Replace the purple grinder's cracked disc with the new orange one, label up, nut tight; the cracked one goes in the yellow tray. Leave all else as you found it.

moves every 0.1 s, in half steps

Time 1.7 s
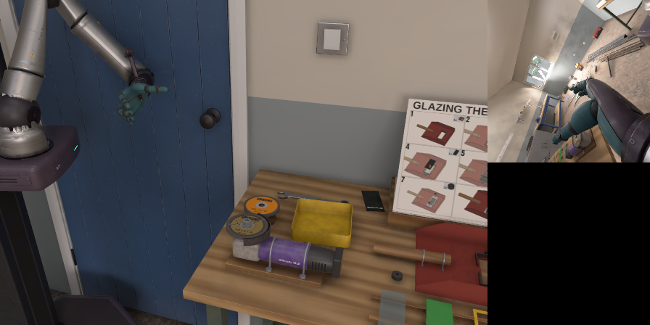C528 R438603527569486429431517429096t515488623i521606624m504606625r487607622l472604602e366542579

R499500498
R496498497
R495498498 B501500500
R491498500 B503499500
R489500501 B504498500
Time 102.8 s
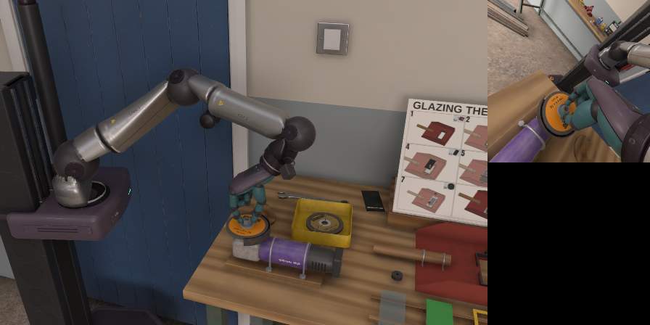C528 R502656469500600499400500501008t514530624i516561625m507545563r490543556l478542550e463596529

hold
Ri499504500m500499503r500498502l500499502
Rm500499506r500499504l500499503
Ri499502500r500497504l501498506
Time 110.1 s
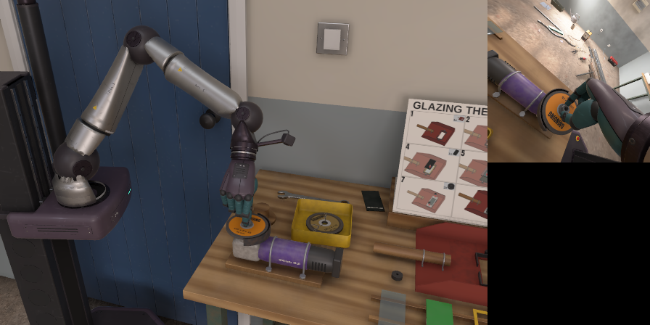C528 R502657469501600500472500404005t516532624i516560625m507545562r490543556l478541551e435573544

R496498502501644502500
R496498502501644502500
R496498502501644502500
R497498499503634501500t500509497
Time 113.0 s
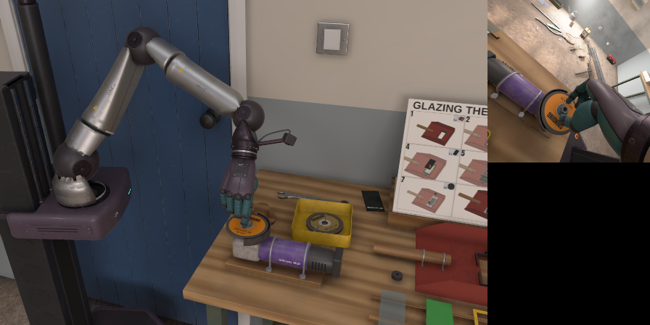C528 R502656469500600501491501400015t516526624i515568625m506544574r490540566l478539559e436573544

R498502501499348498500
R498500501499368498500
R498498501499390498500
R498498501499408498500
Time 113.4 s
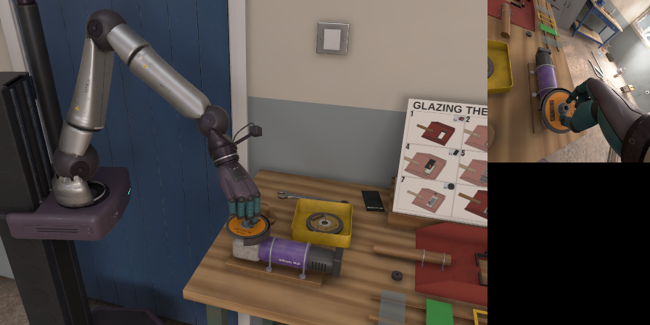C528 R502657469499600501560502420015t516526624i515568625m506544574r490540566l478539559e419560529

R497496499498418496500
R497496499498424496500
R496494497498428496500
R496496497499430498500
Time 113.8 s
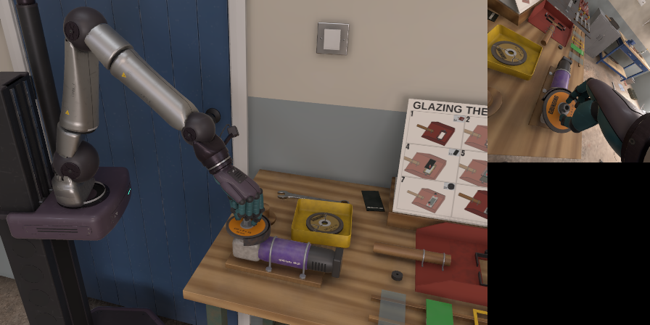C528 R502657469499600500589501453015t516526624i515568625m506544574r490540566l478539559e411556514

R498494496501432497500
R499496498502426499500
R500496500502418499500
R500498500502410499500
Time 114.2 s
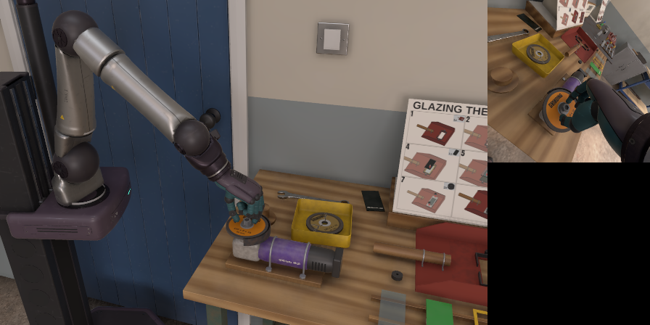C528 R502657469498600500600502495015t516526624i515568625m506544574r490540566l478539559e409556504

R500496500501400497500
R500498500502380499500
R500498500502362499500
R499498498503350501500
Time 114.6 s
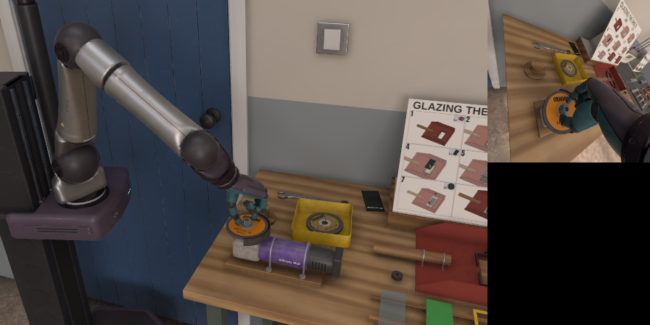C528 R502656469499600499581501559015t516526624i515568625m506544574r490540566l478539559e414560491

R496498497503346501500
R496500497503344501500e593574423
R495500498503344501500i500499500
R496502500501344502500t500505499i500494499m500500498r500500499l501500499
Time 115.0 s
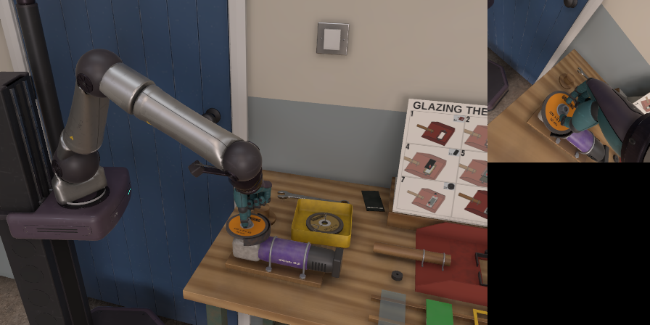C528 R502656469501600500505500600015t516526624i515568625m506544574r490540566l478539559e428571477

R496502500500352504500t500504500i500495500m499500500r500500501l501500500
R497502499500370504500r500500501
R497502499500400504500t499501501i500497501m500500501
R497502499499440503500t499502500i500496500
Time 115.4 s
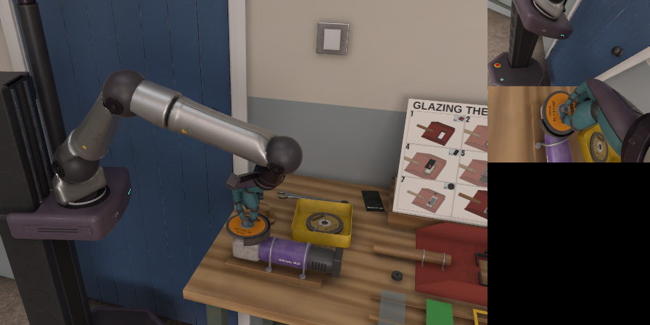C528 R502656469501600501439500580008t515530624i516563626m506543574r490540566l479539559e440581475

Rt499503500i500494500
Rt500504500i500494500
R498500501498508501500t501500500i500498499
R498502501498534501500t501504499i501494498m500500499r500500499
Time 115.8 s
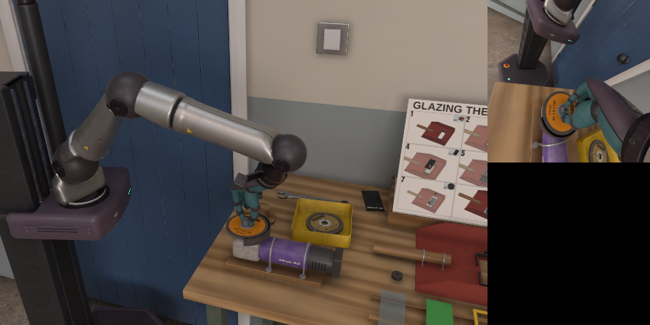C528 R502657469500600500435500576006t515531625i515560626m506543574r490540566l479539559e442582475

R497502499498568501500t501509497i502490496m500500497r500500497l500500498
R497500499500602500500t501511497i502488496
R497500499500626500500m500500497r500500497l501500497
R497500499502640499500m500500497r500500497
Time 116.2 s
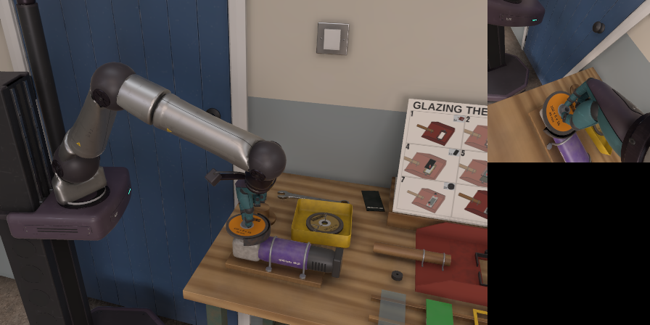C528 R502657469499600499486501599005t513532624i516559625m506544571r490540563l479539557e435577474

R499498498502646499500m500500497r500500497l501501497
R499498498499646498500t504511497m500500497r500500497e417428561
R496498497499646498500
R496500497499646498500m500500497r500500497l500500498
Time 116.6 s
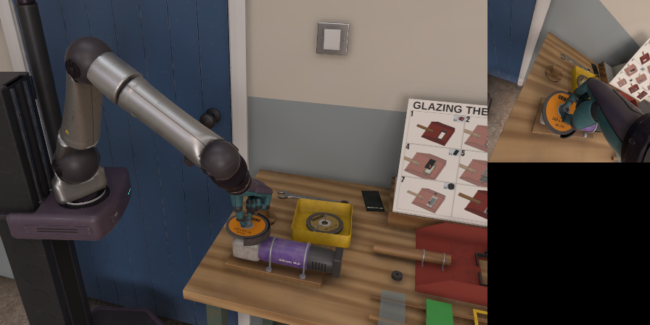C528 R502657469499600500563501577005t514532624i516559625m506544567r491540560l479540554e422566482

R495500498499644498500
R495500498499640498500t503510497m500500497l500501498
R494500497499632498500m500500497r499501498
R495500498499614498500
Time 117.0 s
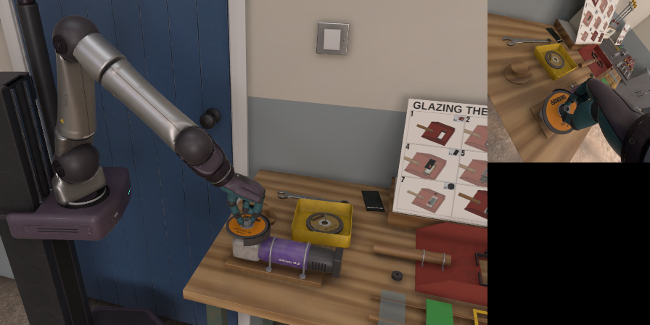C528 R502657469499600501600501510004t515533624i516560626m507544564r490541557l479541552e411558497

R495500498499594498500m500501498r500501499l500501499
R495500498499580498500
R495500498499574498500t502508498r500502499
R496500500500572500500
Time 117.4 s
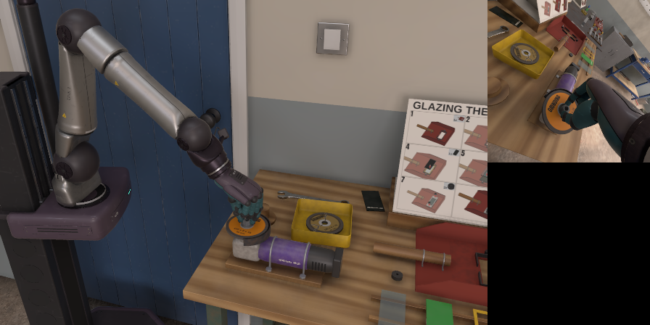C528 R502657469500600501593500463005t516533624i516560626m507545562r490542556l479542551e409556508

R496500500500570500500
R496500500498570501500
R496500500498572501500
R496500500499588503500e555528607
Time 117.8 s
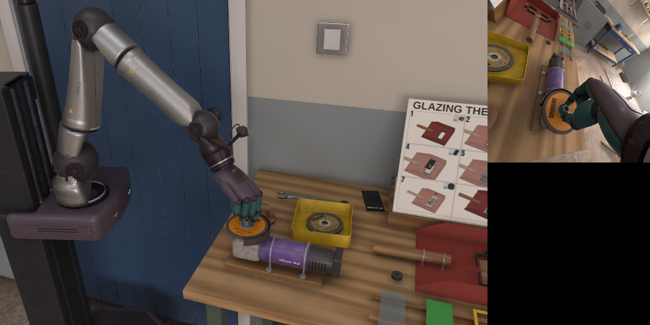C528 R502657469500600502571501430005t516533624i516560626m507545562r490543556l479542551e414557519

R496500500498606501500
R496498500498626501500
R496498500496636502500
R496498500498642501500
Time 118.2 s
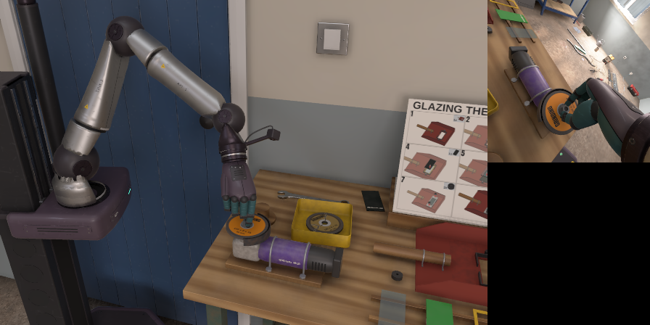C528 R502657469501600501509501400005t516532624i516559625m507545562r490543556l479542551e427566538

R496498502499644503500
R496498502499644503500
R498500501501644502500
R498500501501644502500
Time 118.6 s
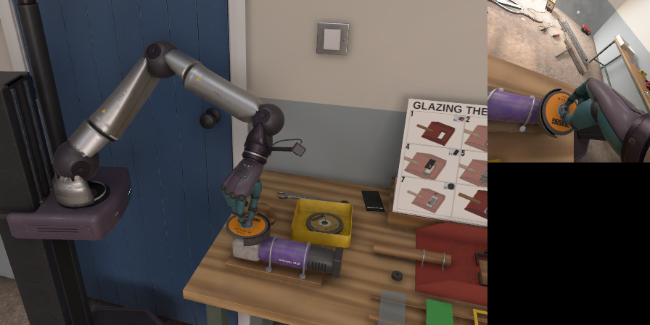C528 R502657469501600499433500426005t516532624i516559625m507545562r490543556l479542551e447582544

R497500499503644501500
R497498499503630501500
R497498499503612501500t500509498i501490497
R497498499503576501500t501504499i501496499
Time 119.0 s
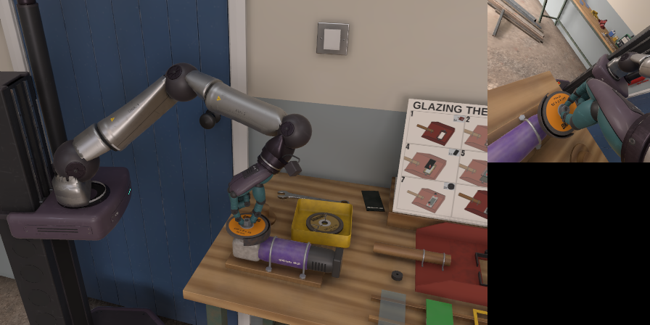C528 R502657469500600499401500489005t515532624i516559626m507545562r490543556l479542551e461594533

R497498499503542501500t501500500i500501500
Rt501498500i500503500
Rt501496500i499504500
Rt501494500i499508500m500500502r500498502l500499502
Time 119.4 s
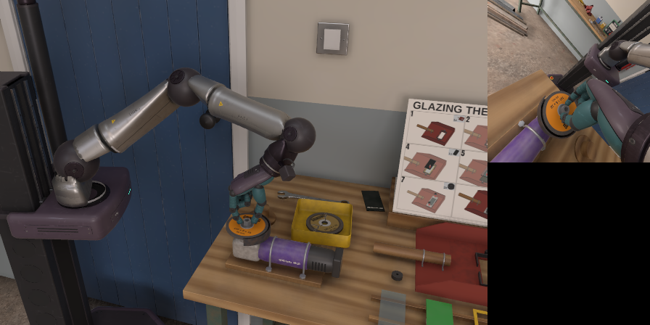C528 R502657469500600500400500501011t515529624i516563626m507545562r490543556l479542551e463596528

Ri499506500m500499507r500498506l500498505
Rt500498500m500499505r500500505l500499504
Rm500499507r500500503
Ri500499500m500500505r500500502l500500502
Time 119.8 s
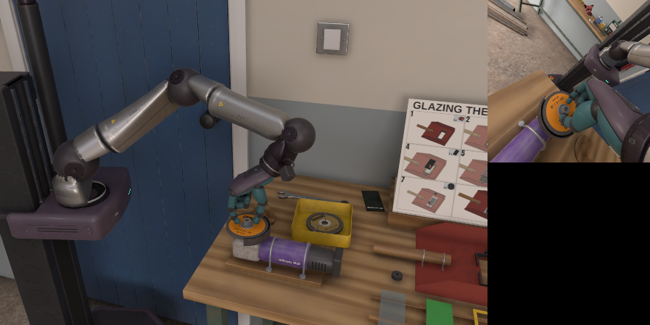C528 R502657469500600500400500501016t515525624i515569626m507543570r490541562l478540555e463596528

Rm500500505r500500502
Rr500500502l500500502
Rr500500502l500500502
Rm499500501r500500502
hold
R498498501499490498500i500501500m500500501r500499501l501500501
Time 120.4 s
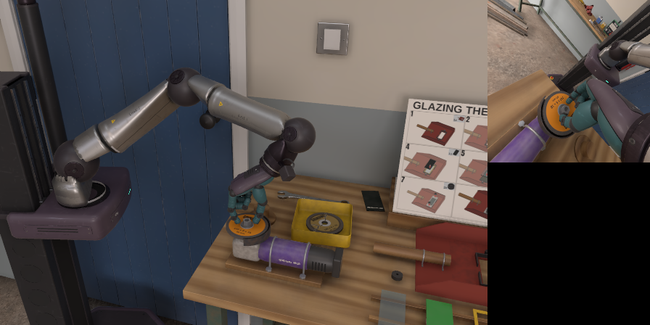C528 R502657469500600500400500501015t515525624i515568626m506543574r490541565l478540558e463596528

R498496501499460498500r500499501
R498494501499422498500l501499501
R498494501500386500500
R498496501498362501500
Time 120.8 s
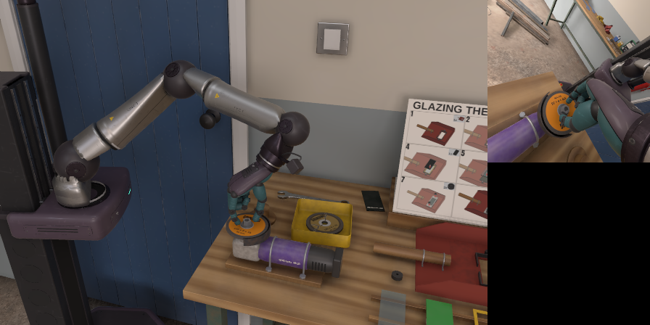C528 R502657469501600500406501467016t515525624i515569626m507543574r490540566l479539560e458592535

R498498501498350501500
R497498499498346501500
R497498499498344501500
R497498499498344501500
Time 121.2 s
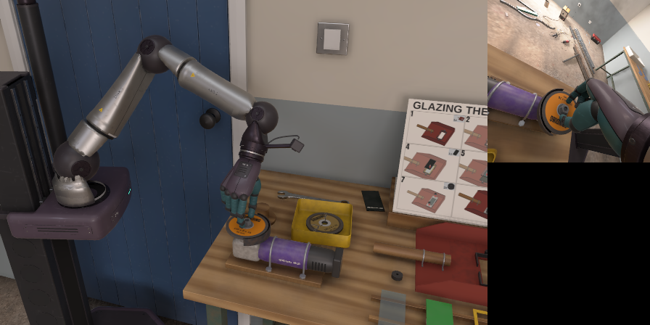C528 R502656469501600501463501407016t515525624i515569626m507543574r490540566l479539560e441577544

R496500502497344499500
R496500502497350499500
R496500502499372498500
R498498501499394498500
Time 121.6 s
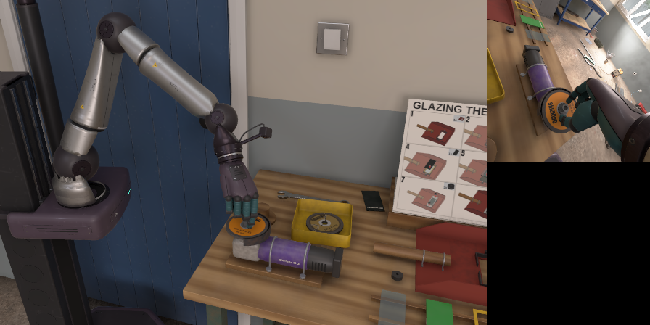C528 R502657469499600501545502411016t515525624i515569626m507543574r490540566l479539560e421562532

R499498498499412498500
R499496498498420496500
R498496496500426496500
R496496497501428497500
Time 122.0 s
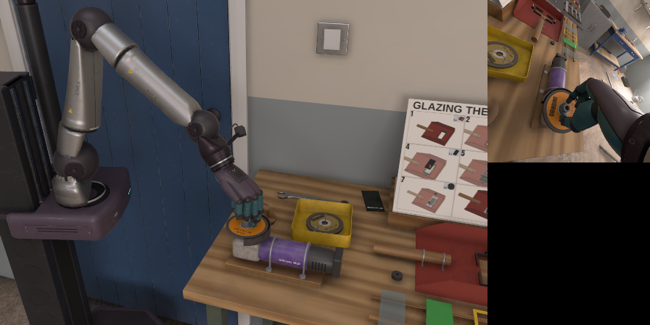C528 R502657470499600500582501442016t515525624i515569626m507543574r490540566l479539560e412557517

R496496497501430497500
R498494496499430498500
R499496498501426497500
R499496498502418499500
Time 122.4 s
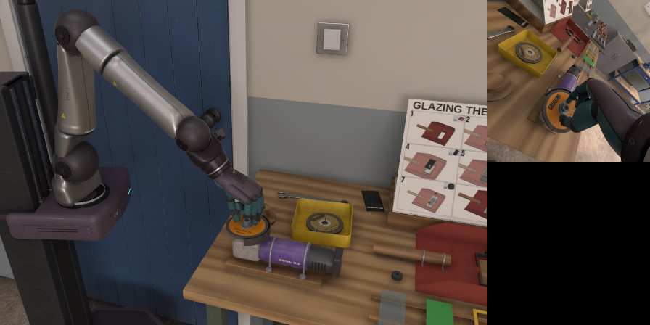C528 R502657469499600500598501479016t515525624i515569626m507543574r490540566l479539560e409556505

R500498500502410499500
R500496500502396499500
R500498500502376499500
R499498498502358499500
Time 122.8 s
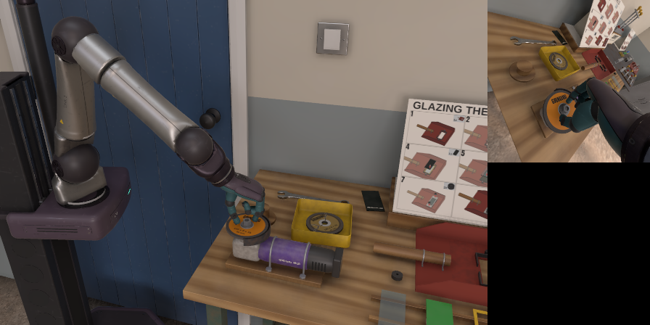C528 R502657470499600499594502535016t515525624i515569626m507543574r490540566l479539560e412559494

R499498498504348498500
R496500497504346500500e585568411
R495500498503344501500
R495500498501344502500t500503500i500495499
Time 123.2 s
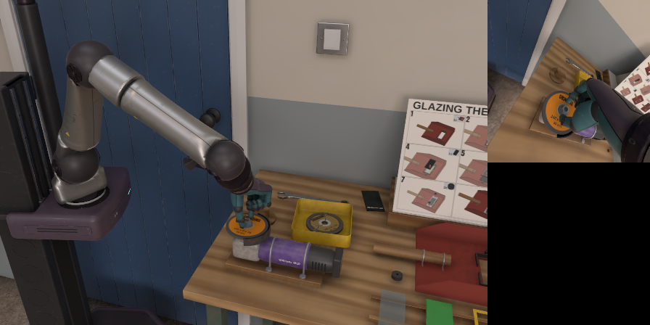C528 R502656469500600499534500594016t515525624i515569626m507543574r490540566l479539560e425569479

R497500499499344503500t500509498i501490497m500500498r500500498l500500498
R497502499499356503500t499504500i500494500m499500500r499500500l500501500
R497502499500374504500t500503501r500500501l500500501
R497502499500408504500t500501500i500501500m500500501r500500501l500500501
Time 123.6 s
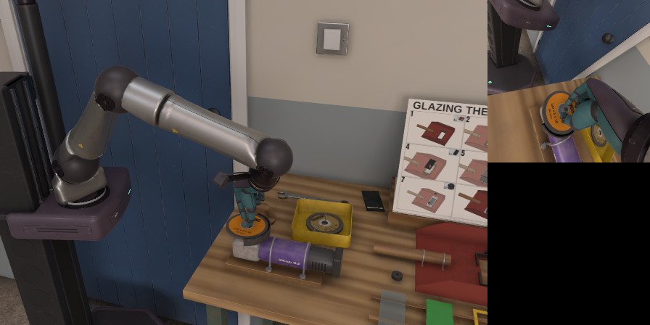C528 R502657469501600500453501588008t515530624i515562625m506543574r490540566l479539559e438580474

R497502499499446503500t501513496i502488496m500500498r500501498l500500498
Rt502521493i503480493m500500497r500500497
R496502502t502522492i504479492m500500497r500500497l501500497
R496502502498514501500m500500497r500500497l501501497
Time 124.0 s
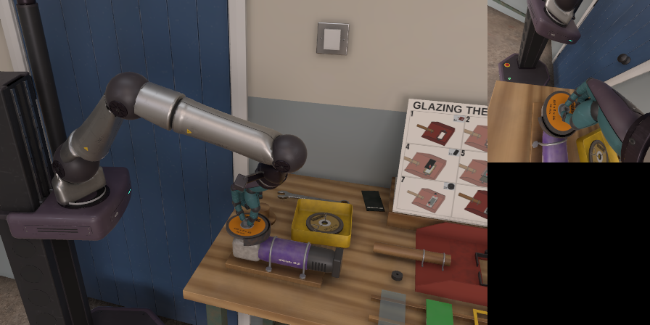C528 R502657469501600500434500575003t516533624i516560625m506543572r490540564l479539558e442582475

R498502501499540503500i503481492m500500497r500500497
R496502500498574501500m500500497r500500497l500500498
R496502500500604500500m500500497r500500497l500500498
R496500502500626500500t506521492m500500497l500500498
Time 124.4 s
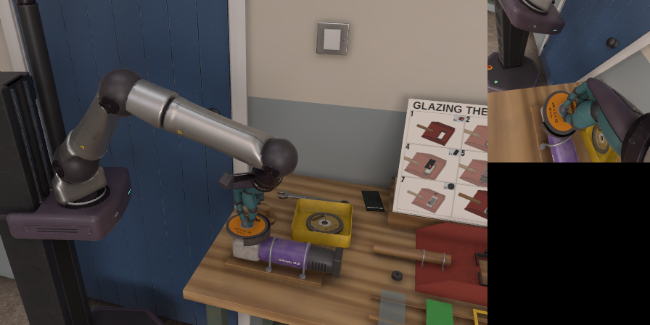C528 R502657469500600499461501592003t512533623i518559624m506543568r490540560l479540554e437579474

R498500501502636499500t507521492m500500497r500501497l500501498
R498500501502640499500e421432543
R497500499502642499500t508521493i501482493m500501498l500501498
R497500499500642500500t508521492r499501499
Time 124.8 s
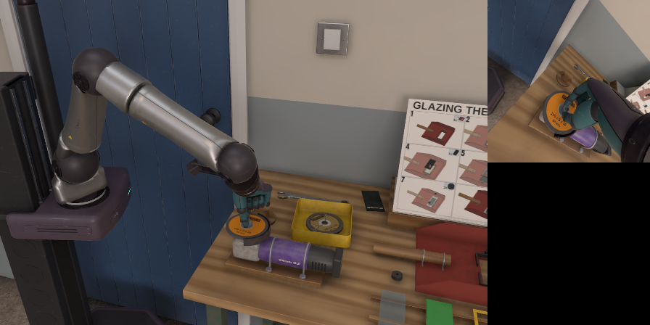C528 R502657469499600500536500593003t513533624i518559624m506544564r490541557l478541552e425569479

R497500499500642500500
R497502499499642498500
R496502500499642498500m500501499r500502499
R496500500499632498500
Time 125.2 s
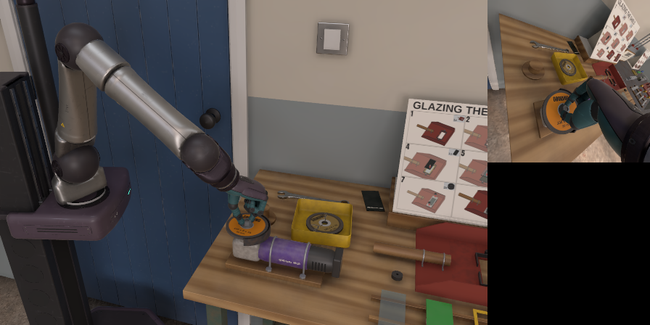C528 R502657469499600500588501548004t517533624i516560625m506545564r490542556l478541551e413560493

R494500501499612498500
R496500500499594498500
R496502500499584498500t503520493i503480492
R496502500499578498500
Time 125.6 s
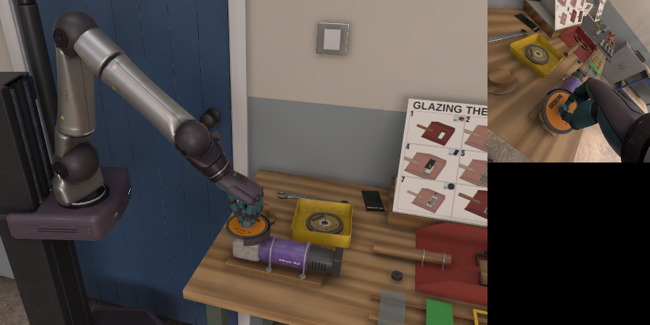C528 R502657469499600501599501486004t517534623i516560625m506545563r490543556l478541551e409556505

R496500500499574498500
R496500500500570500500
R496502500500570500500
R496502500500576500500
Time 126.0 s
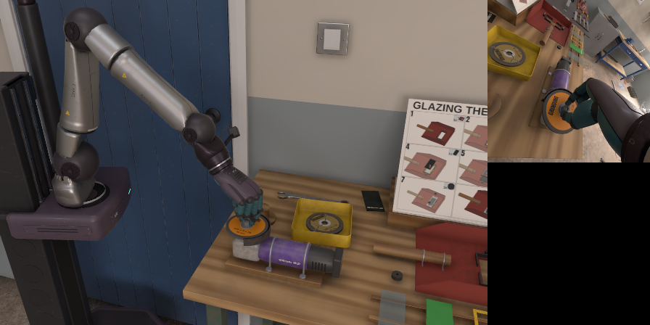C528 R502657469500600501582501443003t517535624i516561625m506545563r490543556l478541551e412557516

R496502500498586501500
R497500499498598501500e567540616
R497500499498614501500
R497500499498626501500t501519493
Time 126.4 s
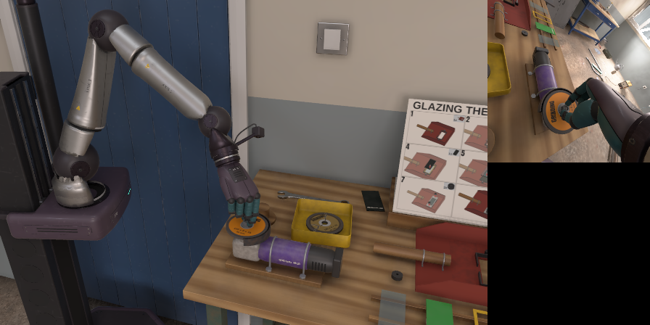C528 R502657469500600501543501410004t517534624i516560625m506545563r490543556l478541551e421562532

R496500500498628501500
R496500500498620501500
R496500500498606501500
R496500500500594500500
